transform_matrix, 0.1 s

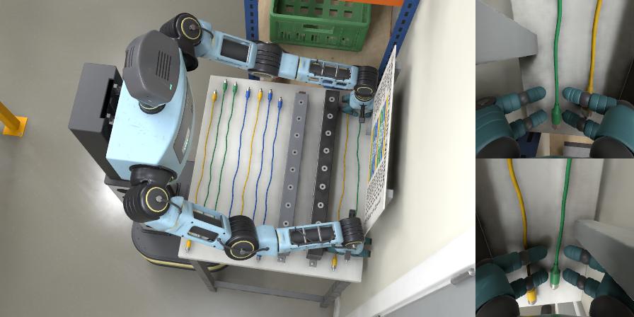R 606 -194 -8, 8 0 -100, 100 -1 8, 19, tips 19 -16 108, 19 19 109, -19 18 109, -19 -16 108. L 611 263 -6, 8 -1 -100, -100 0 -8, 19, tips 19 17 108, 19 -19 109, -19 -18 109, -19 18 109. Base. Camera 406 -585 1849, -9 32 -94, 99 14 -4
right matrix: 0.009 0.996 0.085 0.606 1.000 -0.009 0.000 -0.194 0.001 0.085 -0.996 -0.008; gripper: 0.019; thumb: 0.019 -0.016 0.108; index: 0.019 0.019 0.109; middle: -0.019 0.018 0.109; ring: -0.019 -0.016 0.108
left matrix: 0.000 -0.997 0.082 0.611 -1.000 -0.001 -0.009 0.263 0.009 -0.082 -0.997 -0.006; gripper: 0.019; thumb: 0.019 0.017 0.108; index: 0.019 -0.019 0.109; middle: -0.019 -0.018 0.109; ring: -0.019 0.018 0.109
base: 0.000 0.000 0.000

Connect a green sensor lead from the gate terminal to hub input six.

right matrix: 0.008 0.996 0.085 0.607 1.000 -0.008 0.000 -0.194 0.000 0.085 -0.996 -0.012; gripper: 0.025; thumb: 0.019 -0.022 0.113; ring: -0.019 -0.022 0.113
left matrix: 0.000 -0.996 0.086 0.611 -1.000 0.000 -0.002 0.262 0.002 -0.086 -0.996 -0.013; gripper: 0.026; thumb: 0.019 0.024 0.113; index: 0.019 -0.018 0.109; ring: -0.019 0.020 0.110
